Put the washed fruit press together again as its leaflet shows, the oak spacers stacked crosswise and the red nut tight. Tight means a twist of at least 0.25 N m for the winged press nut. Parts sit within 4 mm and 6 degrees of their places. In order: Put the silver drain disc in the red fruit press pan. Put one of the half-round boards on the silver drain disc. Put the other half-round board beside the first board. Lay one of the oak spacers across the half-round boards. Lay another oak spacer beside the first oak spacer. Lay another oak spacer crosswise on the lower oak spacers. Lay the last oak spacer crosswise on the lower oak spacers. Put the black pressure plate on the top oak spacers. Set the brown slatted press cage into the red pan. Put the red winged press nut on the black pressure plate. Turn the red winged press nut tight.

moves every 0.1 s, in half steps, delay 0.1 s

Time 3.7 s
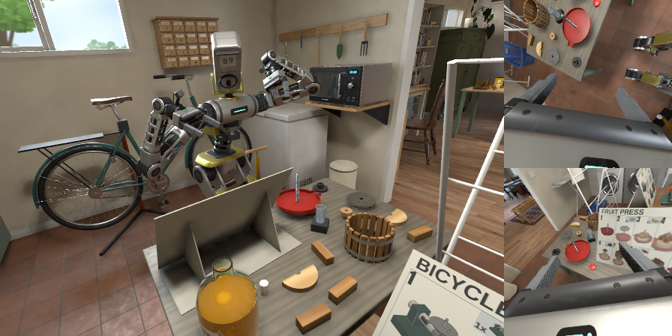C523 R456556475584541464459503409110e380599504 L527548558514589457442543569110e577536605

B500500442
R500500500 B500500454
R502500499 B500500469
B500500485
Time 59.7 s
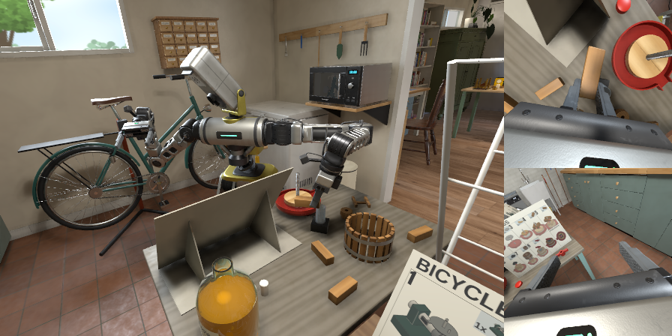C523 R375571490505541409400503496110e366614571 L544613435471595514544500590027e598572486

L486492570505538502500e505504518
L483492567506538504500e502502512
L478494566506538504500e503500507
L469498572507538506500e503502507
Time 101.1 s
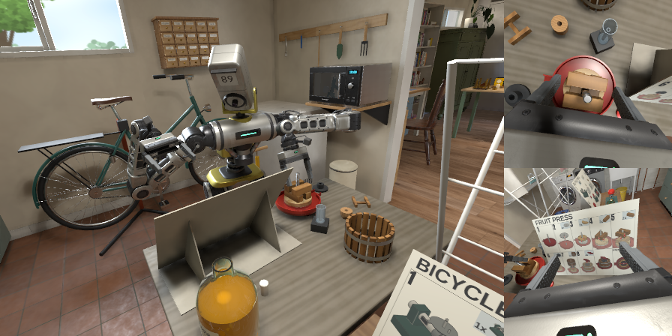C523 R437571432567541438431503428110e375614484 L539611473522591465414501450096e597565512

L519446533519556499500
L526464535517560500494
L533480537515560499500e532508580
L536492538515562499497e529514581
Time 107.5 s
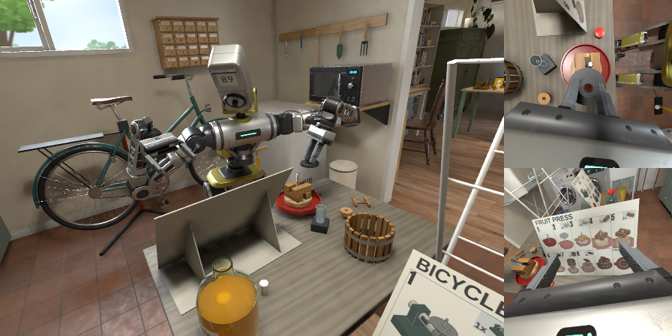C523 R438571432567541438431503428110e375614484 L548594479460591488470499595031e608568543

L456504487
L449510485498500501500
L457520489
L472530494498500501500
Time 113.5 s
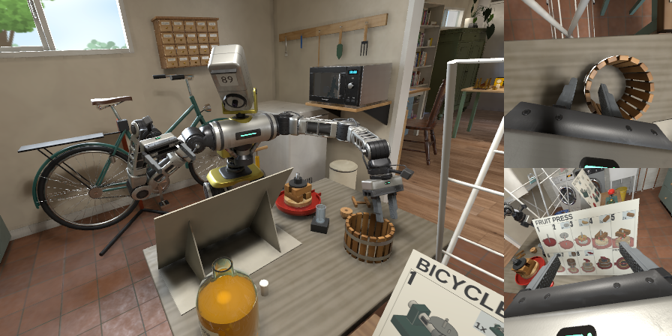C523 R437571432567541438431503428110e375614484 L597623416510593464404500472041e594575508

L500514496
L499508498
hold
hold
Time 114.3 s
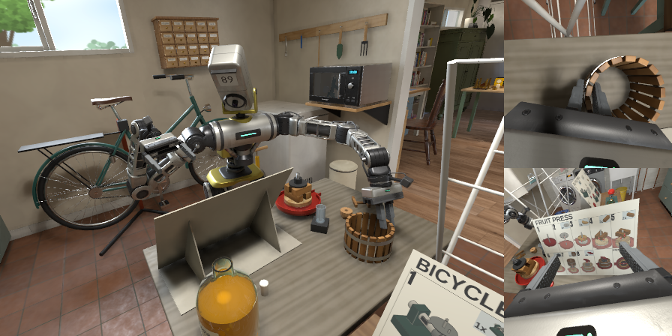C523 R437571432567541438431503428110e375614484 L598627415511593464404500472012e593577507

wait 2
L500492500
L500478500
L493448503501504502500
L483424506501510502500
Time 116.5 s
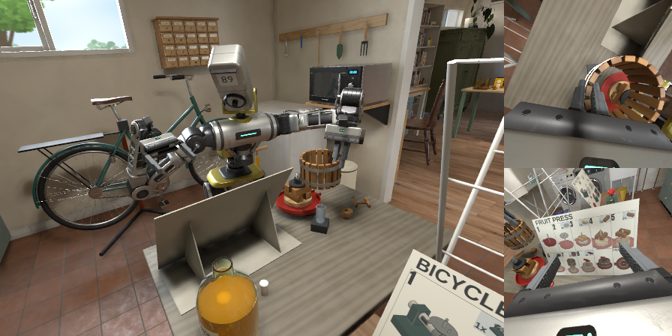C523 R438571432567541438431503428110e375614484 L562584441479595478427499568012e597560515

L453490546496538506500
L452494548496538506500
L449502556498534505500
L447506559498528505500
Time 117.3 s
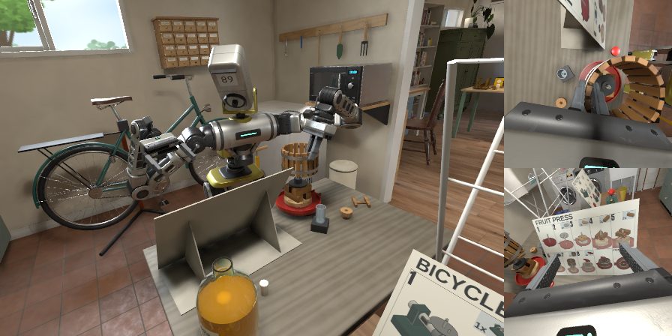C523 R438571432567541438431503428110e375614484 L544584460466593484459501591012e601564522

hold
L500498500
hold
L500498500503500501500
hold
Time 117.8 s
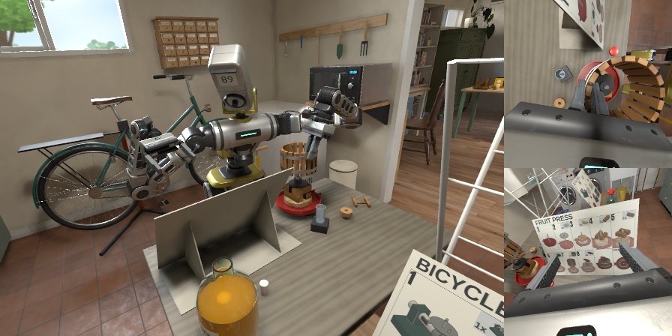C523 R438571432567541438431503428110e375614484 L543584461466593484459500591012e601564522

hold
L498512501
L498528501
L496546501
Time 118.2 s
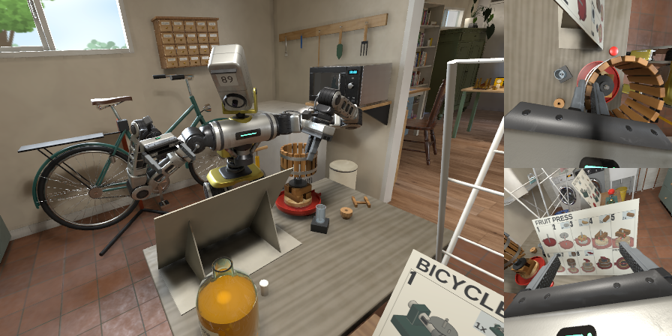C523 R437571432567541438431503428110e375614484 L543586461466593485459500591012e601564522

L496556501
L498558501502500499500e506518511
L499554503
L499548503
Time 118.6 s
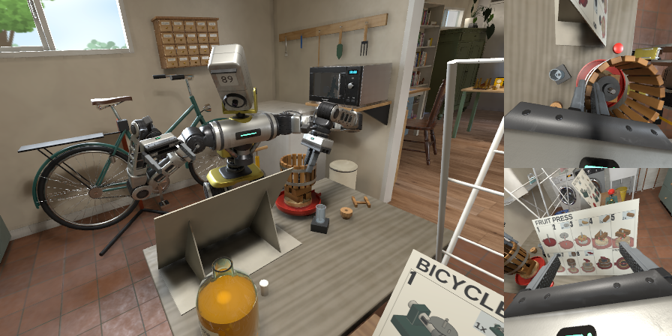C523 R438571432567541438431503428110e375614484 L543597461466593485458500591012e603569524

L500546500
L500542500
L500540500
L501538502
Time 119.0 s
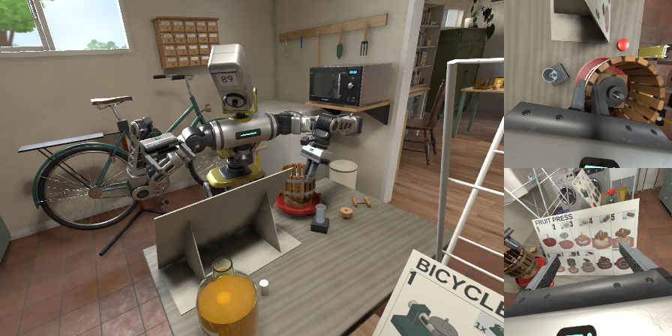C523 R438571432567541438431503428110e375614484 L542607461466593485459500591012e603573525

L501536502
L501532502
L500528500
L500524500
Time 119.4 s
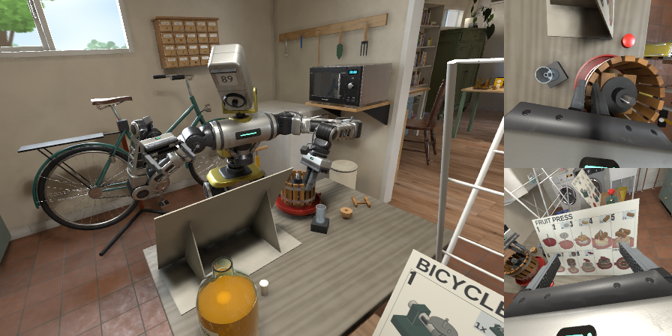C523 R438571432567541438431503428110e375614484 L542615461466593485459500591012e604577526

L500522500
L500516500
L500510500500500500510
L501504502500500500507
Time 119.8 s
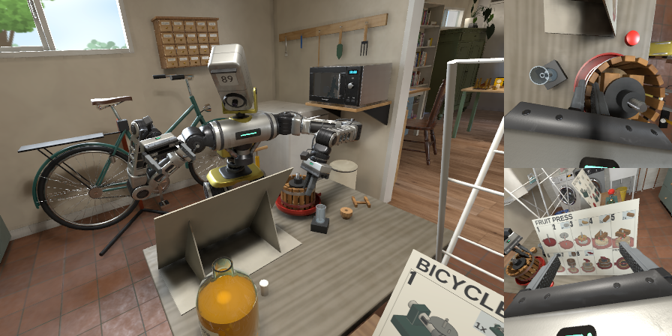C523 R438571432567541438431503428110e375614484 L542620461466593485459500591012e604579527

hold
hold
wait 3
R504504499501498502500
R507510495500494506500
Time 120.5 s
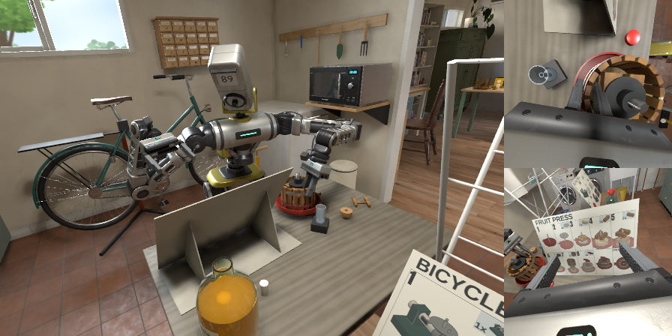C523 R438571432567541438431503428110e375614484 L543620461466593485459500591019e604579527

R512516491502492510500e499492487
R517522489504488516500e498490479
R522530490503484520500e498484477
R524538489505482524500e498482477
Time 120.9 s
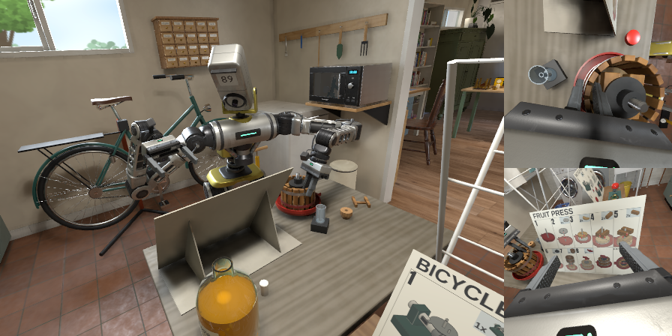C523 R440575430567547443435500424110e375613482 L543620461466593485459500591019e604580527

R525546486506480528500e497480475
R525554486506478532500e498476473
R523560487505476535500e498476473
R518566491505474536500e498474473
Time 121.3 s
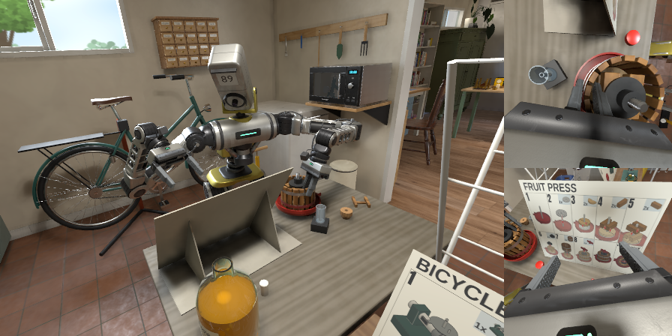C523 R445584428564562455449491415110e374608476 L543620461466593485459500591019e604579527

R512572493509472540500e496470474
R505576496509472541500e497468475
R495576498509472541500e498468477
R487576501511474541500e497468480
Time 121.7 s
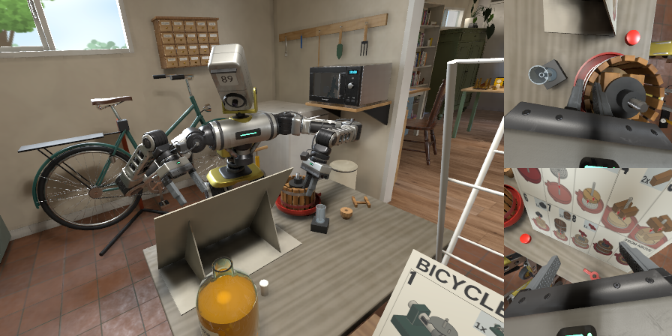C523 R448600426551581471471484406110e374602471 L543620461466593485459500591019e604579527

R479574502511474541500e495468482
R472570504510476539500e497470486
R466564506512478536500e496472489
R464556505512480532500e496474491
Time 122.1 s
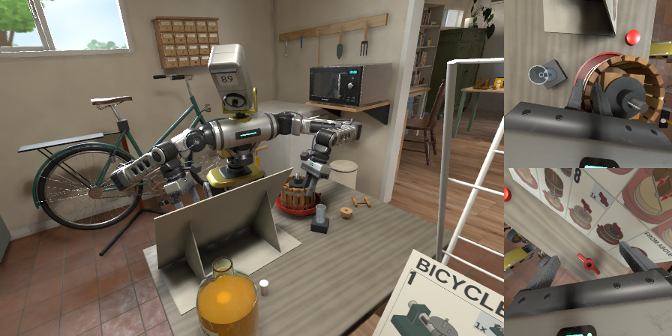C523 R444616426529595486494487401110e373595467 L543620461466593485459500591019e604579527

R462548508511484530500
R464540507510486526500
R469532508508488521500
R474524506506492515500e497486499
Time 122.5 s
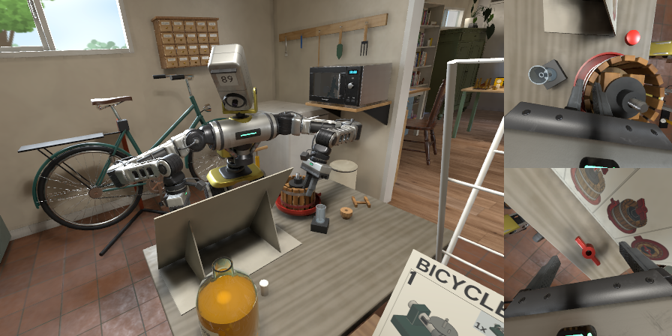C523 R437626428508600496509496401110e372591465 L543620461466593485459500591019e604580527

R482516505504496509500e499484498
R492506501502498506500
hold
hold
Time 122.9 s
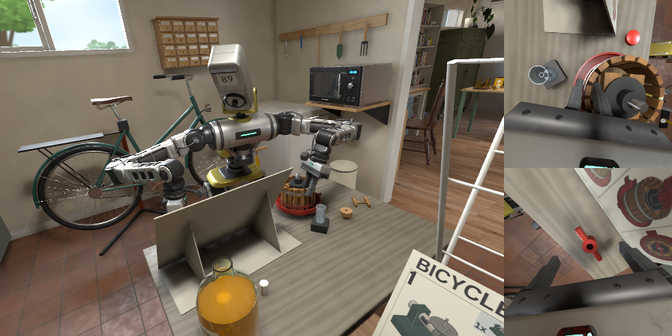C523 R433630428500600500514500401110e372588465 L543620461466593485459500591019e604579527

hold
R500512500499500498460e495486504 L500492500
R501528497499498498460e493482505 L500480500
R499542496500498500460e497494503 L500454500
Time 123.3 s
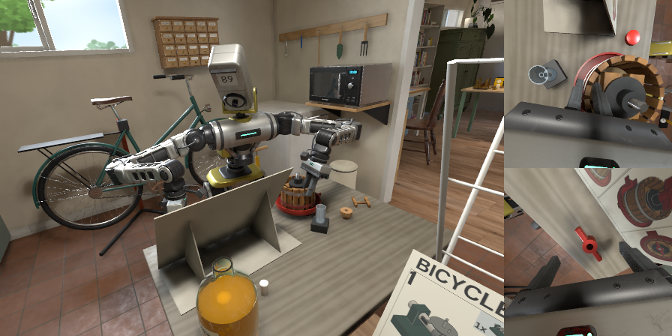C523 R433631428500600500514500401102e372588465 L543619461466593485459500591019e604579527

R500548494e501510502 L506438500499498498500
R501542497 L529442502498492490500
R502530499 L553458503498484484513
R500516500 L569476506496480478500
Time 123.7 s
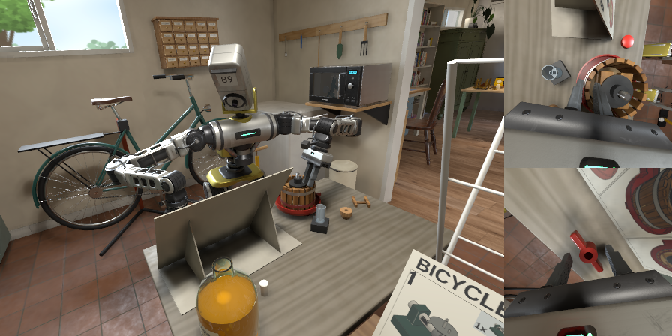C523 R433640428500600500515500401062e371588466 L545609461469594483456502590019e604574527

R500508500500500500474 L573488506493476475515
L578496507493472475500
R500500500499500498475 L580500508493470475516
L586504508493470477500
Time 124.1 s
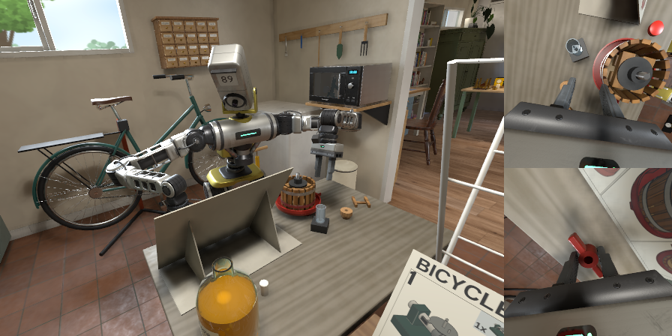C523 R433642428500600500515500401036e372589466 L560605463489596475443514581045e606571534

L593506509493468481519e510496548
L600508511494466485500e508498548
L603508512495464487517e506498549
L603510512492464486500
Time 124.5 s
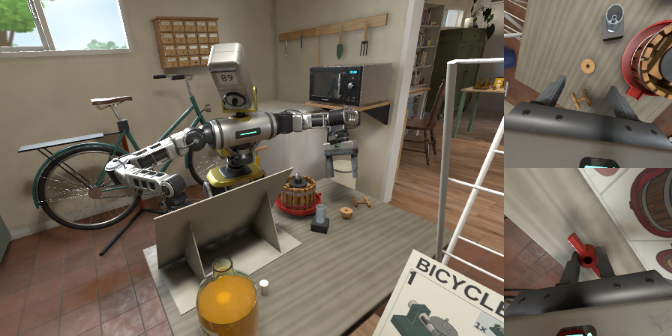C523 R433642428501600500515499401029e371588466 L580606465509595471428527564080e608570543

L599506512490468485503
L588506511491476488500
L574506510495486491500
L550504507498492494500
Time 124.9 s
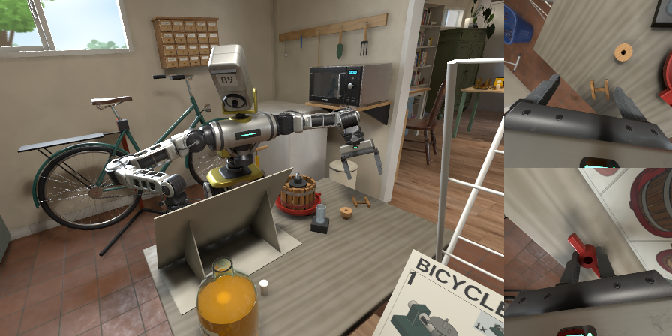C523 R433642428501600500515499401029e371589466 L601608467525592469418537544100e608571552

L527500503
hold
hold
hold
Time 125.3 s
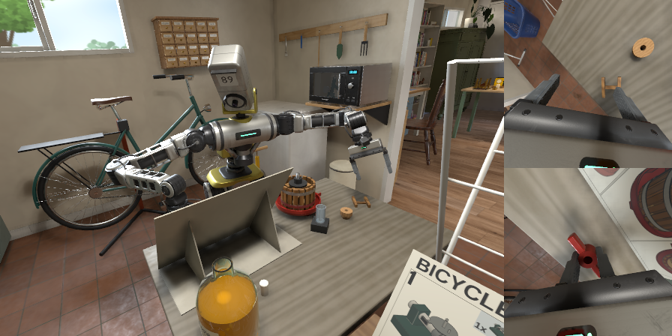C523 R433642428501600500515499401029e371589466 L608608468528591469418539541100e608571554

hold
R500492500
R503482501 L500500500
R512462504500498500500
R528446511500494500500
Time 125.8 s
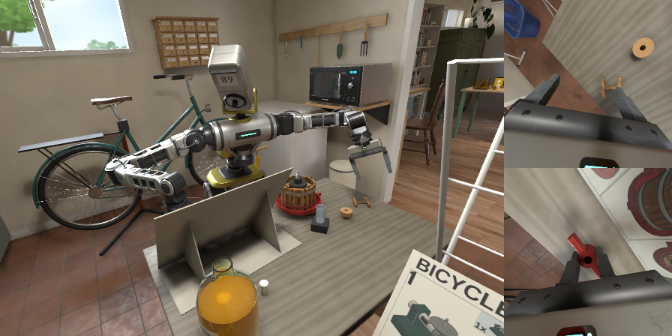C523 R433640428501600500515500401029e371588466 L608608468528591469418540541100e608571554

R553440521501484502500
R573444530501476502500e560546443
R578454530500468500500e563524440
R573462528500464500500e559504441
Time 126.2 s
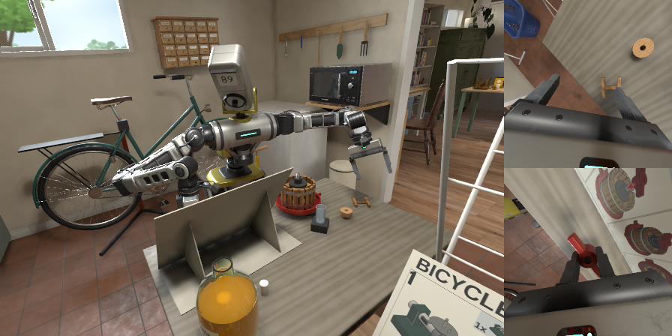C523 R445628433500600500528500404029e379596458 L608608468528591469418540541100e608571554

R568468528502464499500e562502444
R568468528500464500500e561494447
R569470529500464500500e564486448
R569472529500464500500e567482451
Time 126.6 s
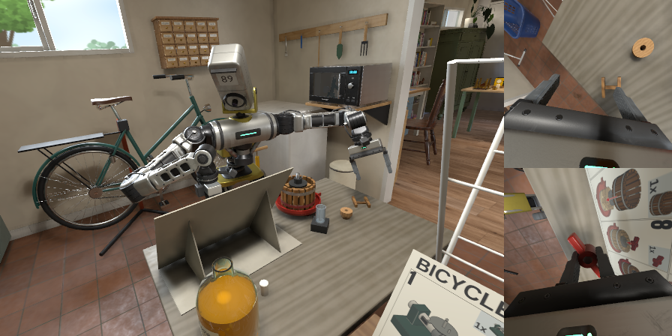C523 R460621439500600500553500415029e393596446 L608608468528591469418540541100e608571554

R568474528502464499500e569480457
R570474527501464497500e570474460
R571474529499464498500e574466463
R571474529500462500500e575458467
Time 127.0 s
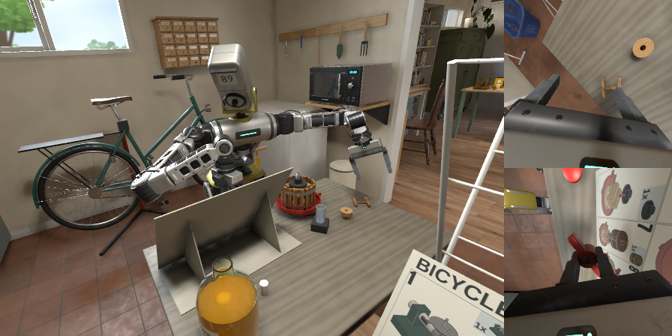C523 R475616445500600500573500432029e408592437 L608608468528591469418540541100e608571554

R571474529502462499500e568450472
R571474529502464499500e566446477
R568474528500464500500e566442483
R569476529499464498500e569440491
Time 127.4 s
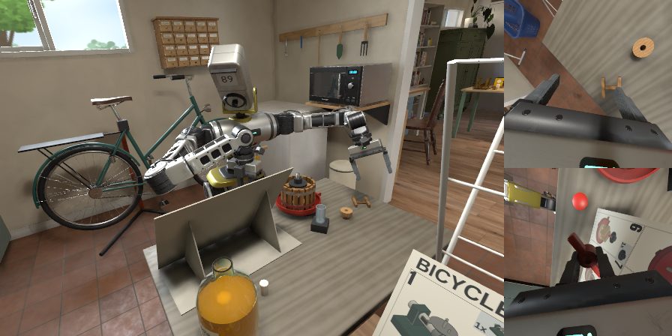C523 R490611451499600500589501455029e423582430 L608608468528591469418540541100e608571554

R569476529499464498500e567440496 Le498498501
R571476529500464500500e569440502
R570476527502464499500e567438509
R571476529502464499500e567448513
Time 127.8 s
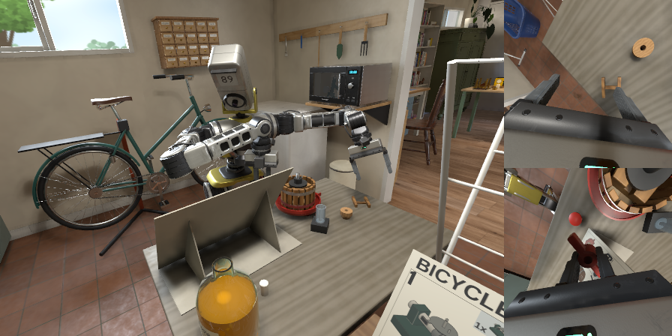C523 R505606457499600500598501480029e439569429 L608608468528591469418540541100e608571555

R571476529499464498500e571460518
R573474530499464498500e571456524
R579474532500468500500e576458531
R581474533500474500500e582476535
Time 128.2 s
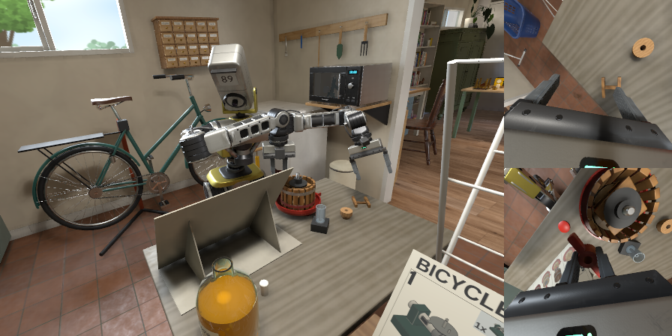C523 R520601464499600500600501507029e454559433 L608608468528591469418540541100e608570555

R571476529499484498500e568486532
R553480522499492498500
R531488514
R515494507
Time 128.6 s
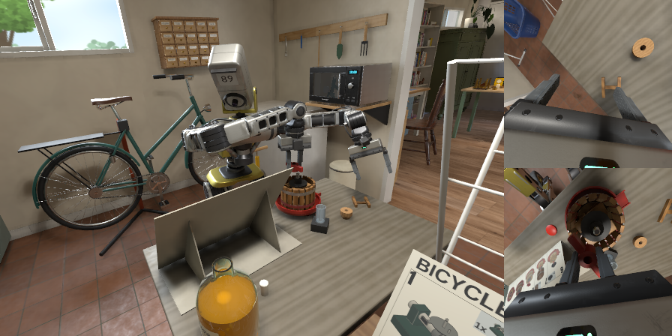C523 R534596469499600500598501517029e468554440 L608608468528591469418540541100e608570555

R504496500
hold
R500498500
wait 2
R504500511
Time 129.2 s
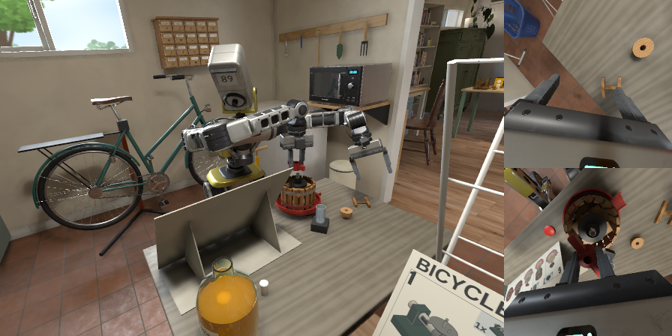C523 R535596470499600499598501517029e470554441 L608608468528591469418540541100e608570555

R509502522502500499500
R514512531
R514522531504500499500
R508528521
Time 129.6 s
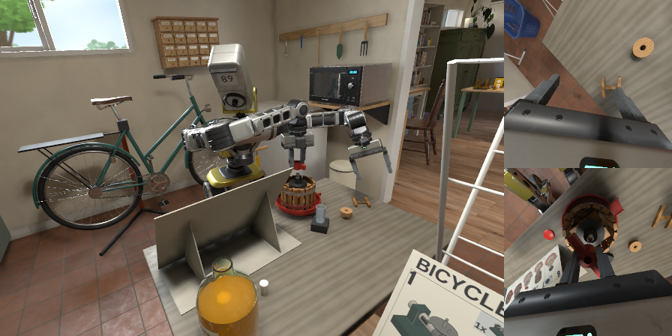C523 R536597474500600500599500517029e472554443 L608608468528591469418540541100e608570555

R503524507
R501518502
R501512502
R500508500
